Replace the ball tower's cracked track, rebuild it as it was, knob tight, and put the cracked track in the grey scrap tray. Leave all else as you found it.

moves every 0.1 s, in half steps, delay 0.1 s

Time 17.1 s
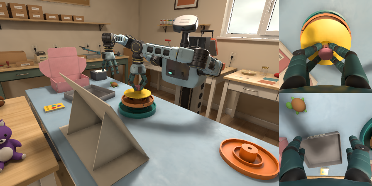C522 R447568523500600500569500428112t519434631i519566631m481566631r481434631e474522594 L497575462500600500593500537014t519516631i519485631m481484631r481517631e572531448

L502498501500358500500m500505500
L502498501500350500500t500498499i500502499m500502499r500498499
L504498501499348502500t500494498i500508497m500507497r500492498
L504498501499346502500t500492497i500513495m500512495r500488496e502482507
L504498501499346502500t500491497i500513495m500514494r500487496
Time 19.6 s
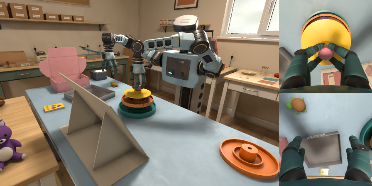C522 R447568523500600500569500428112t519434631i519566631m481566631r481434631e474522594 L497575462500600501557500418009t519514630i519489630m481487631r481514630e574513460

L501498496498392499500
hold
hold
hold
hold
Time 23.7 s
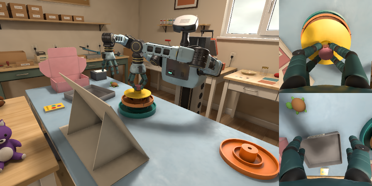C522 R447568523500600500569500428112t519434631i519566631m481566631r481434631e474522594 L497574462500600500596500530014t519515631i519485631m481484632r481517631e572531448

L503498499500420500500i500506500m500506500r500494500
L503498499500376500500i500501499m500506499r500500499
L503498499500356500500t500496499i500505498m500505498r500495498
L504498501500350500500t500492498i500509496m500509496r500490496e504482508
L504498501499348502500t500489496i500514494m500513493r500485494
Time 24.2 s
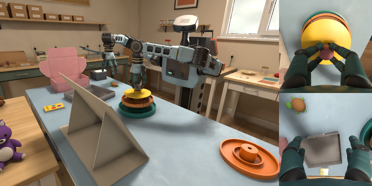C522 R446568523500600500569500428112t519434631i519566631m481566631r481434631e474522594 L497574461500600500553500585011t519516631i519488631m481488631r481515631e572529449

L504498501499348502500m500513494r500485494
L502498501499346502500t500492497
L502496501500346500500m500513494
L502496501500346500500r500487495
L500496500500346500500e500480513
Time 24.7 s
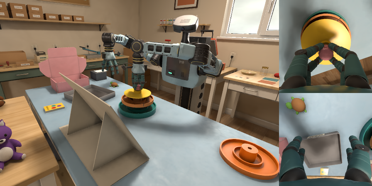C522 R447568523500600500569500428112t519434631i519566631m481566631r481434631e474522594 L497574461500600500465500594009t519514631i519489631m481488631r481514631e573527449

L500498500500346500500
L500498500499346502500
L500496500500346500500
L500498500500346500500
L500496500500346500500
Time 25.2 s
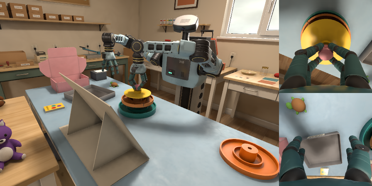C522 R447568523500600500569500428112t519434631i519566631m481566631r481434631e474522594 L498574462500600500400500508009t519514631i519489631m481488631r481513631e573522452

L500498500498346499500e499478521
L500498500498348499500
L501496498498348499500
L501496498499346502500
L501498498499346502500
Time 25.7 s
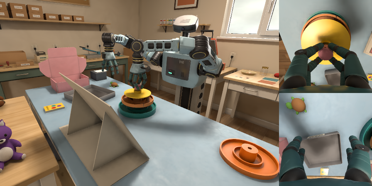C522 R447568523500600500569500428112t519434631i519566631m481566631r481434631e474522594 L497574462501600500441500419009t519514631i519488631m481488631r481513631e574518455

L501498498499346502500
L501498498500346500500e497478526
L501498498500346500500
L501498498500346500500
L501498496500346500500
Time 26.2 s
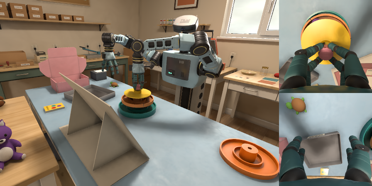C522 R447568523500600500569500428112t519434631i519566631m481566631r481434631e474522594 L497574462500600500529500404009t519514631i519488631m481488631r481513631e574514458

L501498496500346500500
L503498497500354500500
L503498497500392500500
L503498499500436500500
hold
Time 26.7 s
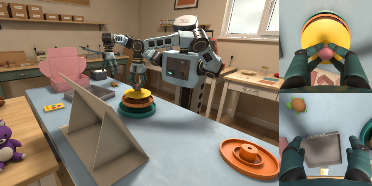C522 R446568523500600500569500428112t519434631i519566631m481566631r481434631e474522594 L497574462500600501594500465009t519514631i519489631m481488631r481513631e574511463

L503498499
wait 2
Lt499495498i500510495m500510496r500491496
L503498499500504500500t500498500i500504499m500504499r500497499
L503498499500506500500t500501500i500499500m500499500r500501500
L503498499500514500500t500503500i500497500m500497500r500503500
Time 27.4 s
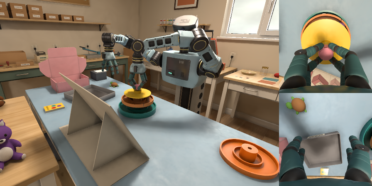C522 R446568523500600500569500428112t519434631i519566631m481566631r481434631e474522594 L497574462500600501596500472010t519514631i519488631m481488631r481514631e573510464

L503498499500546500500t500505500i500495500m500495500r500504500
L503498499500584500500t500509500i500488500m500489500r500508500
L504500500500616500500i500488499m500491500
L504500500500632500500t500503500i500493500m500494500
L504500501500638500500i500499500m500498500r500502500e499518480
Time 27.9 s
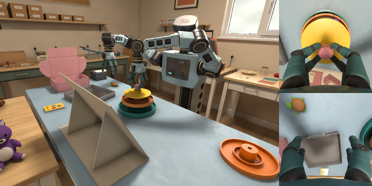C522 R446568523500600500569500428112t519434631i519566631m481566631r481434631e474522594 L497574461501600500580500440029t519523631i519478631m481479631r481521631e573512462

L502498501500638500500
L502500501500638500500
L503498499502638501500
L504500500502640501500
L504498500502640501500
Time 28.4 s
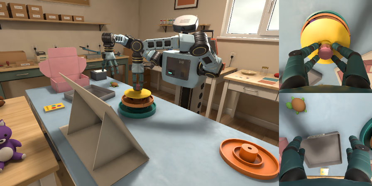C522 R446568523500600500569500428112t519434631i519566631m481566631r481434631e474522594 L497574462501600500501500400030t519523631i519477631m481477631r481523631e573515458

L504500501499640502500
L502498501499638502500
L502498501499638502500e497516490
L503498499500638500500
L504500500500640500500
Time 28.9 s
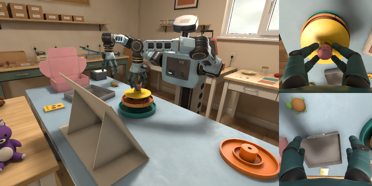C522 R447568523500600500569500428112t519434631i519566631m481566631r481434631e474522594 L497574462500600500420500440030t519523631i519477631m481477631r481523631e573519454

L504500500500640500500t499495500i500505500m500505500r500495500
L504500500500640500500
L503498499500632500500t500495500i500505500m500505500r500495500
L502498501500598500500t500495500i500505500m500505500r500494500
L502498501500550500500t500495500i500505500m500505500r500495500
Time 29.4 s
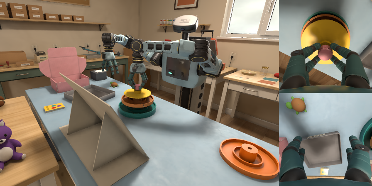C522 R447568523500600500569500428112t519434631i519566631m481566631r481434631e474522594 L497574462500600500404500528021t518518631i519481631m481481631r481519631e573523452

L504500501500478500500t500495500i500505500m500502500r500495500
L503500499499418502500t500495500i500501500m500499500r500499500e502486507
L503500499499376502500t500495500
L503498499500356500500t500498499i500505498m500507498r500495498
L504498501500348500500t500496497i500511496m500514495r500489496
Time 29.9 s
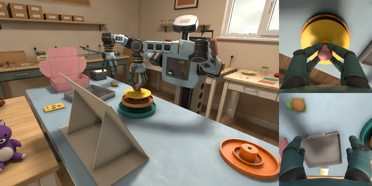C522 R446568523500600500569500428112t519434631i519566631m481566631r481434631e474522594 L497574461500600499402500518011t519512632i519485631m481482632r481515632e573522452

L504498501500346500500t500493496i500515494m500518493r500486494
L504498501499344502500i500513495m500516494
L502496501500344500500i500511495m500514494r500488495e499478521
L502496501500344500500
L500496500500344500500
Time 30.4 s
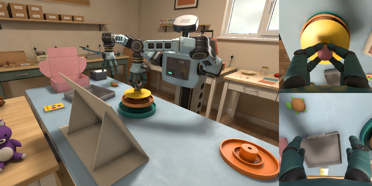C522 R447568523500600500569500428112t519434631i519566631m481566631r481434631e474522594 L497574461500600500434500425008t519512630i519488631m481485631r481513631e574519454

L500496500500344500500
L500496500500344500500
L500496500499344502500
L500496500498344499500e498478529
L500496500498346499500
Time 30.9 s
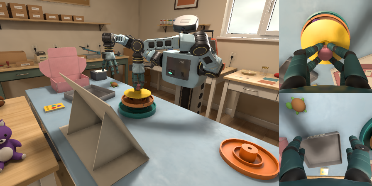C522 R447568523500600500569500428112t519434631i519566631m481566631r481434631e474522594 L498574462501600500531500405008t519512630i519487630m481486631r481513631e574514458

L501496498500352500500
L501494498499392502500
L501492498499436502500
hold
hold
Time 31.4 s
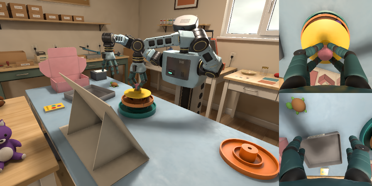C522 R447568523500600500569500428112t519434631i519566631m481566631r481434631e474522594 L497573462500600500592500461008t519512630i519488630m481486630r481513631e574510463

hold
Lt499494498i500508497m500510497r500490496
hold
hold
L504478500500504500500m500511496
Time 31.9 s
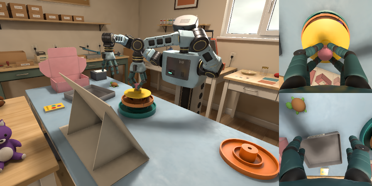C522 R447568523500600500569500428112t519434631i519566631m481566631r481434631e474522594 L497572462500600500594500465008t519512630i519487630m481486631r481513631e574510463

L507460498500506500500
L524444494500510500500
L544444485500514500500
L577466471500516500500
L606494461500518500500
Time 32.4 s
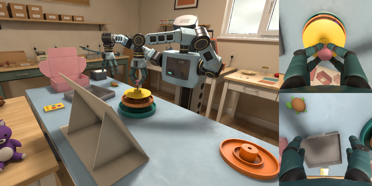C522 R446568523500600500569500428112t519434631i519566631m481566631r481434631e474522594 L499566461500600500592500461008t519512630i519487630m481485631r481513631e576508463

L624522453500518500500t500493497i500511496m500513495r500488495
L634540450501518498500e620482449
L634554450501520498500e618496448
L631564453501520498500e616522436
L622580458501520498500e608550423
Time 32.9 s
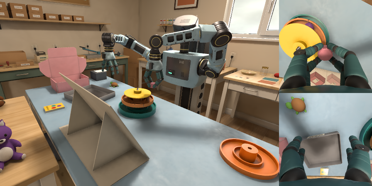C522 R447568523500600500569500428112t519434631i519566631m481566631r481434631e474522594 L521569452500600500587500450008t519511630i519487630m481486631r481513631e597503454

L610596462501518498500e597572419
L599610464501518498500e584592418
L588616469501516498500e575604425
L570608477501514498500e558598441
L553598484500512500500e542586456
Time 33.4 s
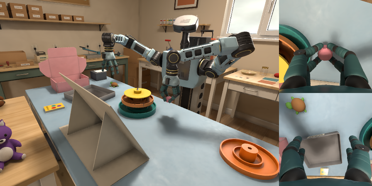C522 R447568523500600500569500428112t519434631i519566631m481566631r481434631e474522594 L542587444500600500580500439008t519511630i519487631m481486631r481513631e617516439

L533580491e525568469
L519566494e508548479
L509550499e499532487
L504540500t499495498i501508497m501510496r501491497
Lt500498499i500503499m500503499r500497499
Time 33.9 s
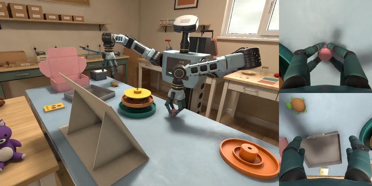C522 R447568523500600500569500428112t519434631i519566631m481566631r481434631e474522594 L549603442500600500576500435008t519511630i519487631m481486631r481513631e622529432

L502514501t500501500i500499500m500499500r500501500
Lt500503500i500497500m500497500r500503500
Lt500505500i500495500m500495500r500505500
Lt500510500i500491500m500491500r500509500
Li500491500r500508500
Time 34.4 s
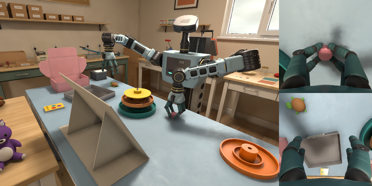C522 R447568523500600500569500428112t519434631i519566631m481566631r481434631e474522594 L549607442500600500576500435014t519515630i519484631m481483631r481516631e622530432

Lt500505501i500495500m500496500r500505500
hold
Lm500501500
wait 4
L501498503
hold
hold
L499476502500502500500t500506500i500494500m500494500r500506500
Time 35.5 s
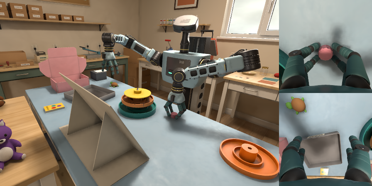C522 R447568523500600500569500428112t519434631i519566631m481566631r481434631e474522594 L549607442500600500576500435029t519523631i519477631m481477631r481524631e622530432

L499448502
L492414504
L481392510500502500500r500502500
L459384519
L439384526500504500500e440446524
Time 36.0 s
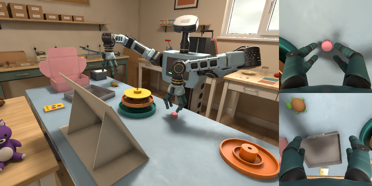C522 R447568523500600500569500428112t519434631i519566631m481566631r481434631e474522594 L547594443500600500576500435041t519528631i519471631m481471631r481529631e623527433

L421392534501504498500
L409398538500504500500
L398410545500504500500
L390422549
L383436550500504500500
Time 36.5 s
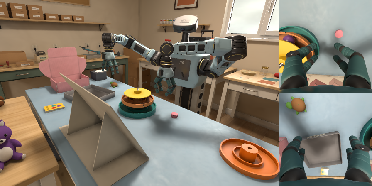C522 R447568523500600500569500428112t519434631i519566631m481566631r481434631e474522594 L531574449501600500574499433041t519529631i519471631m481471631r481529631e609517438

L378446553
L375454554501504503500
L377466554
L393494547500504504500
L413524538
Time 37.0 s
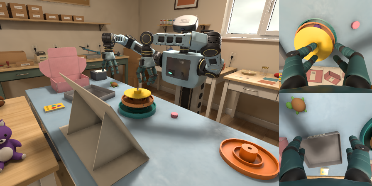C522 R446568523500600500569500428112t519434631i519566631m481566631r481434631e474522594 L507564458501600501573499431041t519529631i519471631m481471631r481529631e585514449

L444550524499504502500
L470562512
L490550505
hold
L502512501
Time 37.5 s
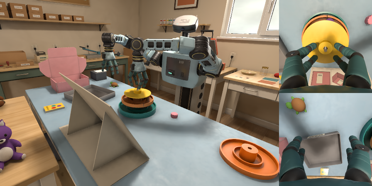C522 R446568523500600500569500428112t519434631i519566631m481566631r481434631e474522594 L498573462501600500571499430041t519529631i519471631m481471631r481529631e574519454

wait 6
L504498500
hold
hold
hold
L501514498
